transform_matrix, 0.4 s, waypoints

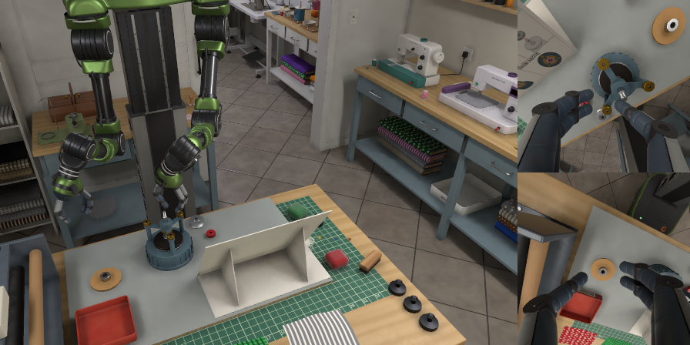R 451 -411 1085, -1 0 -100, -47 88 1, 45, tips 0 -32 145, 12 30 146, -12 30 146. L 541 -115 1088, 0 1 -100, -66 -75 -1, 30, tips 0 24 145, 12 -23 146, -12 -23 146. Base. Camera 1696 -336 1971, -76 35 -55, 42 91 0
right matrix: -0.884 -0.467 -0.009 0.451 -0.467 0.884 0.003 -0.411 0.007 0.007 -1.000 1.085; gripper: 0.045; thumb: 0.000 -0.032 0.145; index: 0.012 0.030 0.146; middle: -0.012 0.030 0.146
left matrix: 0.755 -0.656 -0.002 0.541 -0.656 -0.755 0.010 -0.115 -0.008 -0.006 -1.000 1.088; gripper: 0.030; thumb: 0.000 0.024 0.145; index: 0.012 -0.023 0.146; middle: -0.012 -0.023 0.146
base: 0.000 0.000 0.000

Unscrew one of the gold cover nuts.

right matrix: -0.884 -0.467 -0.009 0.451 -0.467 0.884 0.004 -0.410 0.006 0.008 -1.000 1.085
left matrix: 0.648 -0.761 -0.002 0.577 -0.761 -0.648 0.001 -0.143 -0.002 0.001 -1.000 1.046; thumb: 0.000 0.023 0.145; index: 0.012 -0.022 0.147; middle: -0.012 -0.024 0.146
